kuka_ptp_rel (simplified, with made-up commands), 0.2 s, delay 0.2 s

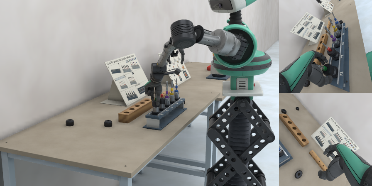R joints 129 118 -114 129 78 -70 9, 357 -421 1061, 0 1 -100, 100 9 0, 58, tips 15 10 124, 24 83 125, 6 83 125, -10 40 66, -22 40 59. L joints 117 44 -138 119 91 -19 1, 401 71 934, 0 0 -100, -40 92 0, 48, tips 15 -16 124, 24 -78 125, 7 -78 125, -10 -41 66, -21 -38 59. Torso joints 321. Base. Camera 86 2038 1473, 19 -95 -24, -98 -20 0

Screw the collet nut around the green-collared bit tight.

R: PTP_REL {A1 0.40, A2 0.13, A3 -0.22, A4 -0.16, A5 0.04, A6 -0.17, A7 -0.24}
R: GRIP(58.4)
L: PTP_REL {A1 -6.91, A2 3.03, A3 7.57, A4 2.54, A5 -11.93, A6 -9.26, A7 15.04}
L: GRIP(47.3)
